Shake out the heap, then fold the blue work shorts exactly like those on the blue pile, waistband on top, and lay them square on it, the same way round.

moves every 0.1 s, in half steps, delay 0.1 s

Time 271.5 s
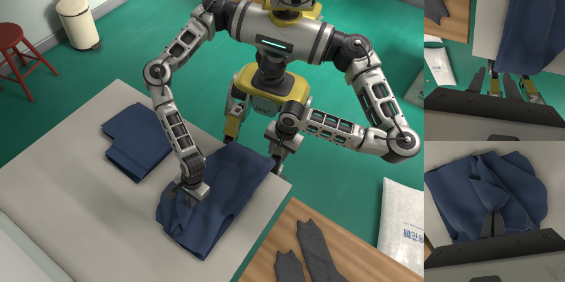C556 R487754359495599487420504560003e462671426 L560727392500600499420500560040e627672366

R500506500500500500519
hold
R500500500500500500509
R500494500
R498490500
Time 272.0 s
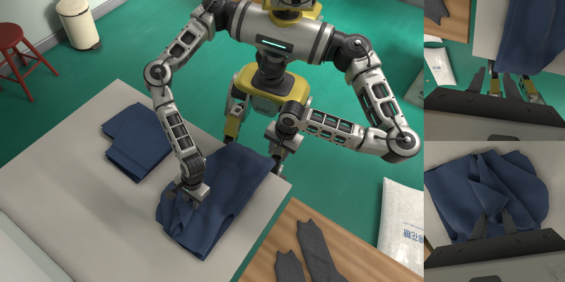C556 R487755359495599487420504560031e462671426 L560727392500600499420500560040e627672366

hold
R500498500
hold
hold
R498484498
R496468498
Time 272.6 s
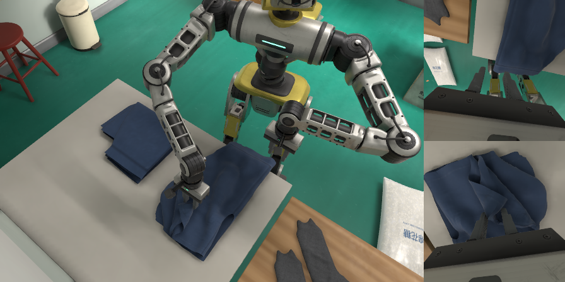C556 R487754359495599487420504560031e462670426 L560727392500600499420500560040e627672366

R490456493
R482456493500500502493e490470501
R467466490e490474503 Le498494498
R454482491498500502492
R442490492
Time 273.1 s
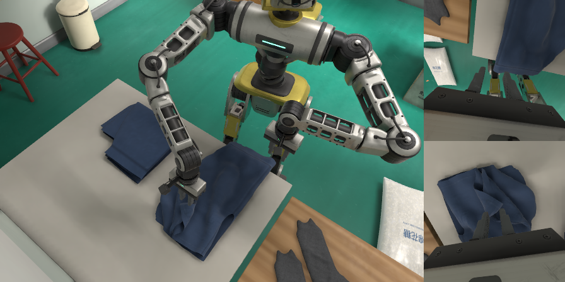C556 R482744357494599486420503560024e459664427 L560727392500600499420500560040e627671366

R434492492498500502494
R437496490496500502500
R441504488496500502500
R447518489494500500500
R455530489494500500491
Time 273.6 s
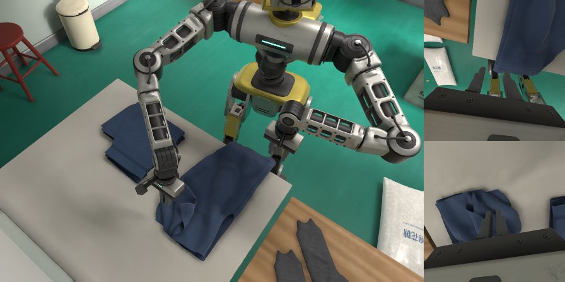C556 R466742354492598483420504560009e456664430 L560727392500600499420500560040e627671366

R465532490494500500500
R476528492
R486514495
R496504498
hold
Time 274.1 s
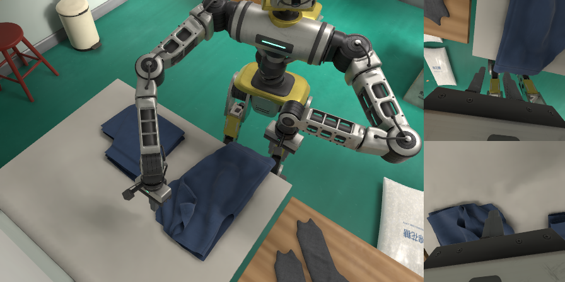C556 R457749352493598480420507560000e456669430 L560727392500600499420500560040e627671366

hold
R502508500
R504516498500500502500
R504526498502500504500
R504532496
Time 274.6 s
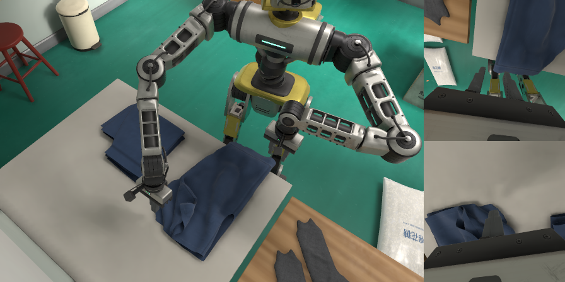C556 R458751352492598480420506560000e457670430 L560727392500600499420500560040e627671366

R506536496502500502500
R504534496
R504528498
R502518498
R500510500
